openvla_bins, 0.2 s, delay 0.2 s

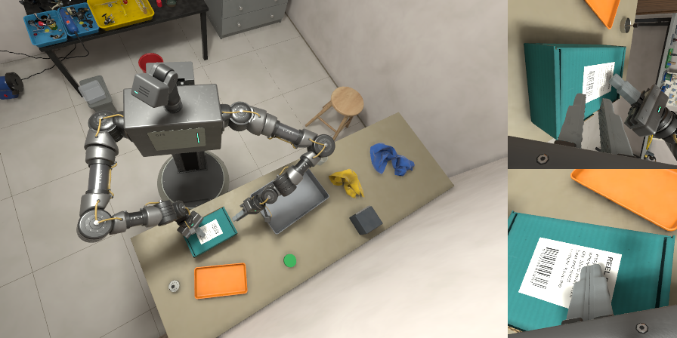R -245 310 1211, 42 64 65, -58 74 -35, 0. L -81 232 1200, -75 58 32, -49 -16 -86, 17. Base. Camera 1367, 14 -34 -93

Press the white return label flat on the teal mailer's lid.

133 127 136 128 128 128 10 148 131 126 105 164 123 182 128 128 128
